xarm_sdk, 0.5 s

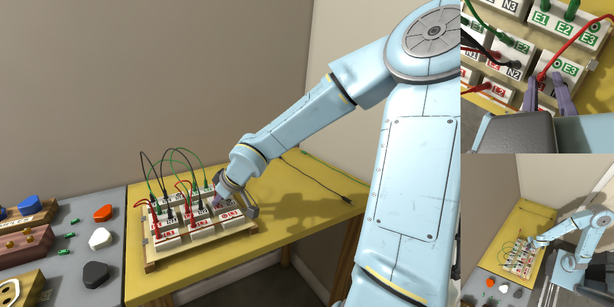R 467 53 65, 45 32 -83, 58 -82 0, 23. Camera 0 198 426, 84 -35 -41, -39 -92 -4
arm.set_servo_cartesian([466.8, 52.9, 64.8, -179.8, -33.6, 35.1])
arm.set_gripper_position(266)

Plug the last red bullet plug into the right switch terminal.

arm.set_servo_cartesian([448.3, 40.8, 91.4, -180.2, -23.4, 47.6])
